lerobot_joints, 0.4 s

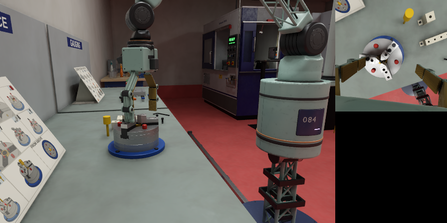R joints 80 42 109 0 28 39, 165 -725 110, 0 -1 -100, -87 49 -1, 176. Torso joints 219. Camera 976 -757 307, -96 15 -22, 16 99 -1
{"j1.pos": 79.5, "j2.pos": 42.2, "j3.pos": 109.1, "j4.pos": 0.3, "j5.pos": 28.3, "j6.pos": 39.3, "grip.pos": 100, "t1.pos": 219.1}

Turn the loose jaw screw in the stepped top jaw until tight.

{"j1.pos": 80.8, "j2.pos": 43.0, "j3.pos": 106.9, "j4.pos": 0.1, "j5.pos": 30.1, "j6.pos": 39.0, "grip.pos": 100, "t1.pos": 219.1}
